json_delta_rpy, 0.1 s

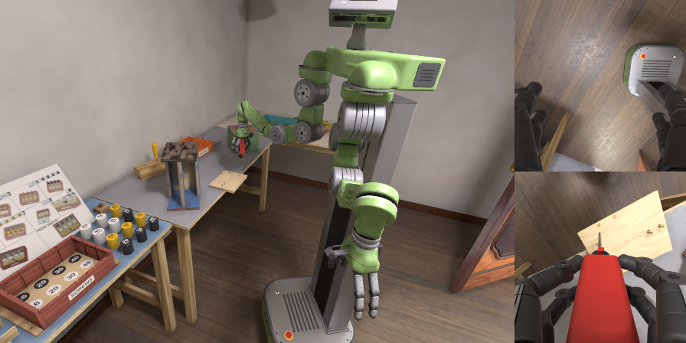R 329 -570 987, 7 4 -100, 82 57 8, 34, tips 19 -24 145, 18 27 146, -18 24 145, -18 -25 145. L 172 473 1066, 0 0 -100, 0 -100 0, 126, tips 18 74 147, 18 -74 147, -18 -74 147, -18 74 147. Base. Camera 509 874 1620, -17 -87 -47, -98 17 5

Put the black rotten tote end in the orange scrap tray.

{"right": {"position": {"x": -1.6, "y": 6.1, "z": 10.9}, "rotation": {"roll": -2.2, "pitch": -0.4, "yaw": -0.2}, "grip": 0.16}, "left": {"position": {"x": -0.1, "y": 0.5, "z": -0.2}}}
